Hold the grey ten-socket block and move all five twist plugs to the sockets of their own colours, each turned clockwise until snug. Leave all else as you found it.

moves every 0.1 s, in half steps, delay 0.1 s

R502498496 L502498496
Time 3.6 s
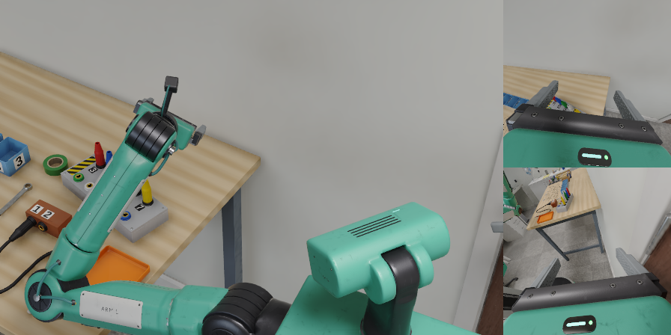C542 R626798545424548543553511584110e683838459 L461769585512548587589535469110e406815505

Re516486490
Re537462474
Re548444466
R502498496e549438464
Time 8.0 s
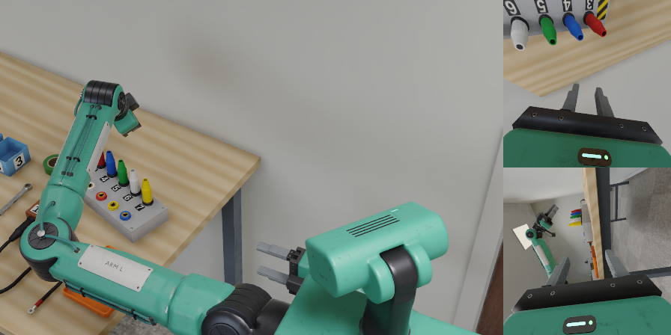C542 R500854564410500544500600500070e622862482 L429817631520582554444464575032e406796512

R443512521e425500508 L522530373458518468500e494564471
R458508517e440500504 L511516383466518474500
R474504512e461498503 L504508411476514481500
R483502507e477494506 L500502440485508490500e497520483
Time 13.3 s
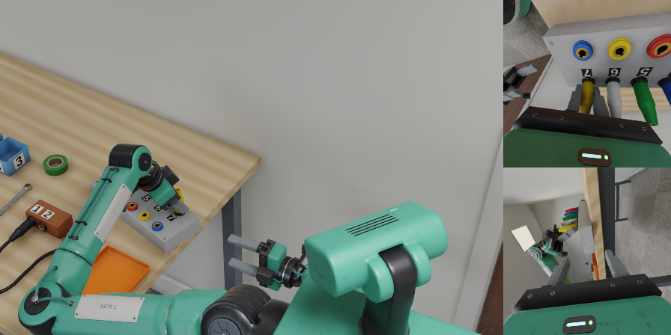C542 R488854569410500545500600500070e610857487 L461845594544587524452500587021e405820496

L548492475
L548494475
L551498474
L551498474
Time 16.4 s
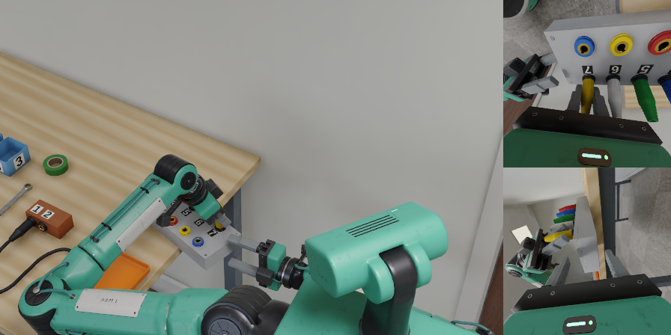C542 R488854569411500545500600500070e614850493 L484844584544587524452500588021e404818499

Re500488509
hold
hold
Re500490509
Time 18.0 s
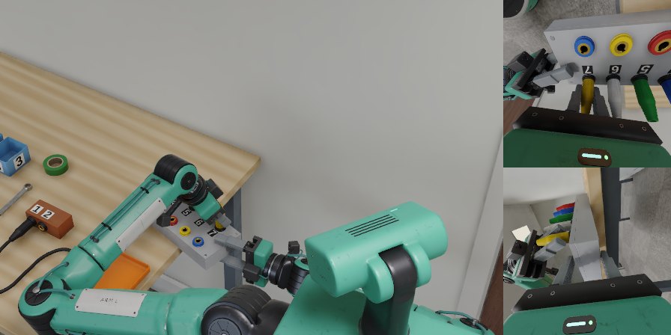C542 R480854572410500545500600500052e607846496 L484844584544587524452500588021e404818499

R501498498500500500460
R501498498500500500460
R502498496500500500460
R502494496502500501490 L500496496
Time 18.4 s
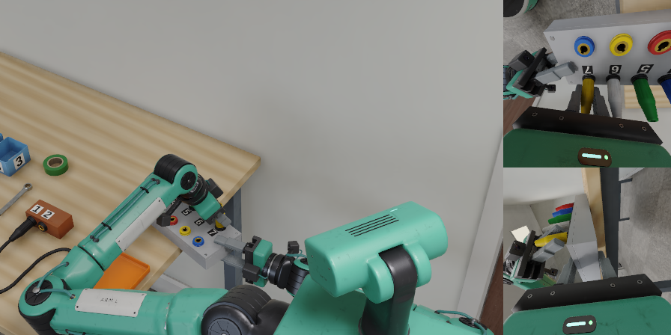C542 R480854572410500545500600499040e607846496 L484844584544587524452500588021e405818499

R502494496502500501490
R501494498502500501490
hold
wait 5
L500498496500494500500
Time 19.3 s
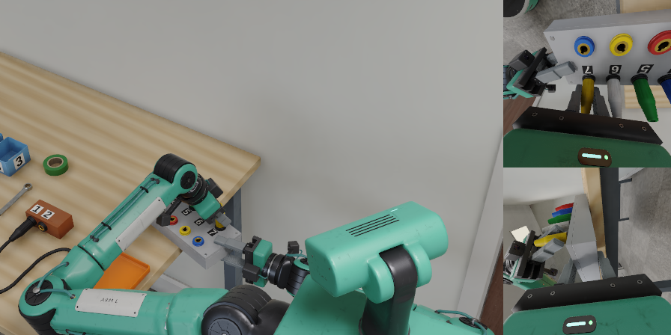C542 R480854572411501545500600499040e607846496 L484844584544587524452500588021e405818499

L499498497500484500500
L499496497500466500500
L498496499500452500500
L498496499500446500500
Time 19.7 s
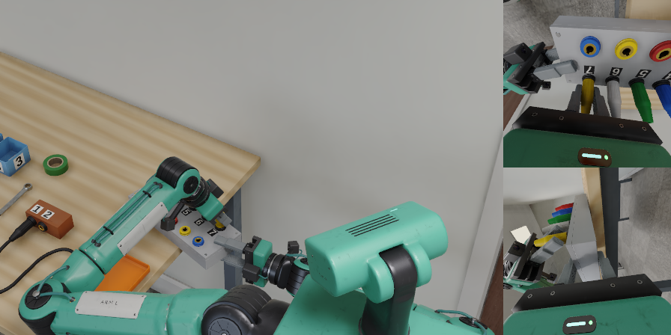C542 R480854572410501544500600499040e607846497 L484844584538587533434500575021e405820497

L498496499498442499500
L498496499500440500500
R501494498502500501500 L496496498500440500500e498476517
L496496498500442500500
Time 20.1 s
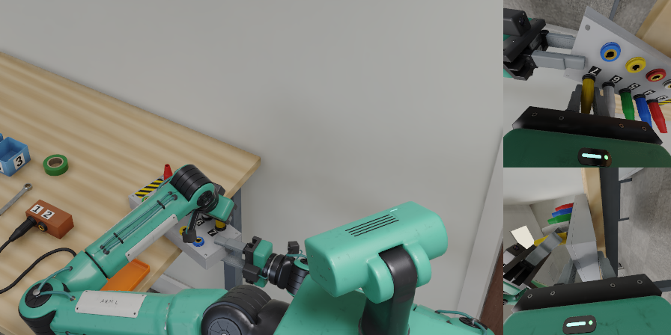C542 R480854572410501544500600499040e607846497 L483844585521587546409500541021e404817499

L497496496500442500500
L497496496500442500500
L497496496500442500500
L497496496500442500500
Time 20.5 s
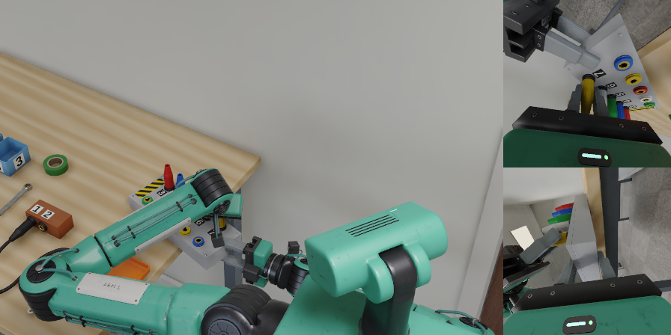C542 R480854572410501544500600499040e607846497 L482844585500587550400500499021e405807507

L496496494500442500500
L496494494500442500500
L496494494500442500500e537358560
L496494494500442500500
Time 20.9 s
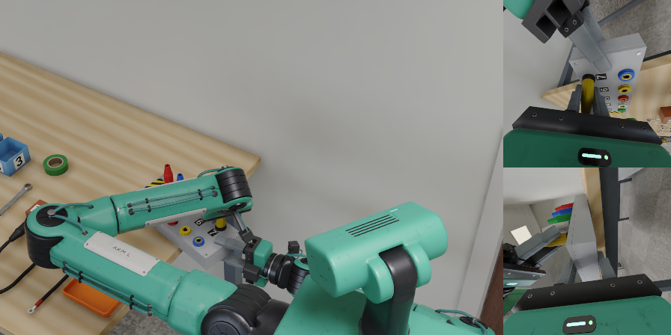C542 R480854572410501544501600499040e607846497 L481843585480587545409501458021e410780519

L496494494499444502500
L496492494499450502500e547438545
L499492493500456500500
L498492495502470501500
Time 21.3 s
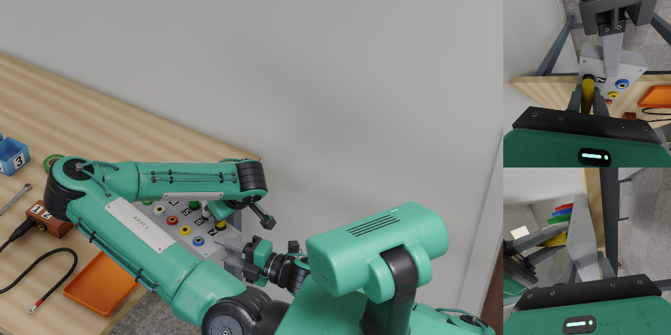C542 R480854572410501544501600499040e607846497 L480843584464587534432500427021e420765529

L500492496501484503500
L502490496
L502490496500502500500
L502492496500506500500
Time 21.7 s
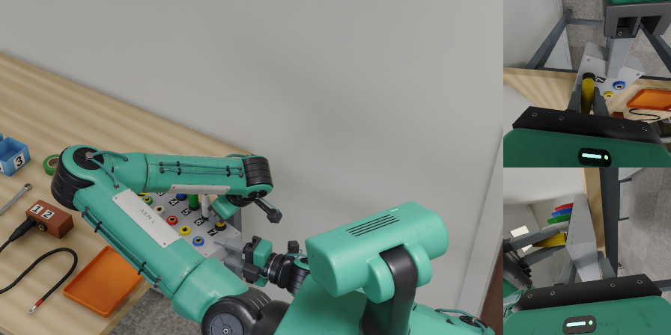C542 R480854572410501544500600499040e607846497 L480842584461587532437500423021e421763530

L502494496500506500500
L502494496500504500500
hold
L502496496
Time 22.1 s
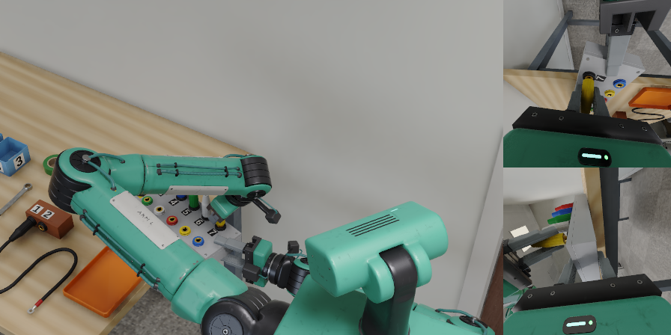C542 R480854572410501544501600499040e607846497 L480842584462587533434500424021e421764529

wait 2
L502494496500502500500
L500490496500504500500
L500488496
L500488496
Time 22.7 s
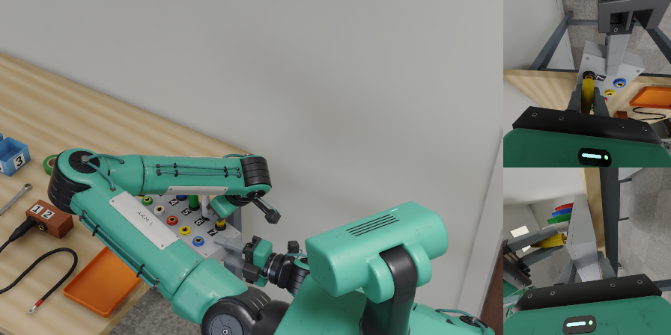C542 R480854572410501544501600499040e607846497 L480841584463587533433500426021e420764529

L502486496
L501488498500500500500
L499492497
hold
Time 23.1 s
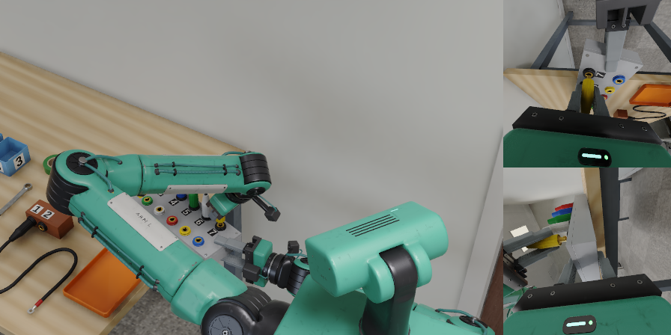C542 R480854572410501544501600499040e607846497 L480839584463587533433500426021e419764528

L502496496
hold
hold
hold
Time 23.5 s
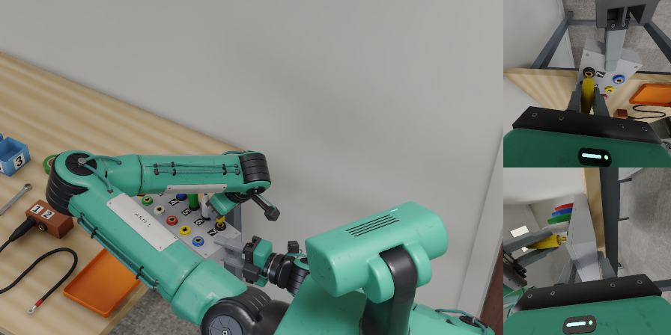C542 R480854572410501544501600499040e607846497 L480839584463587533433500426021e419764528

L501490498
L501482498
L502472496
L500464496
L495454496500496500500
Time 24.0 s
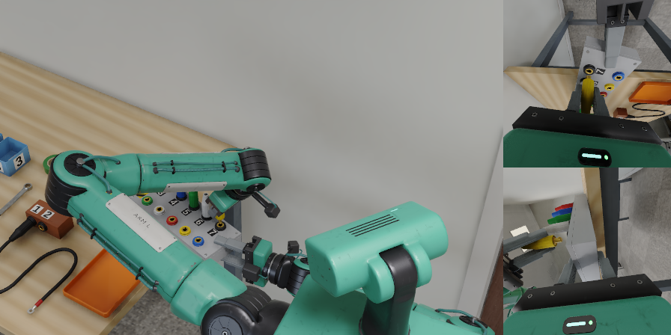C542 R480854572410501544501600499040e607846497 L480835584463587533433500426021e419763527

L487450494500488500500
L472464493500472500500
L459486489499458502500
L453500486499452502500e494516499
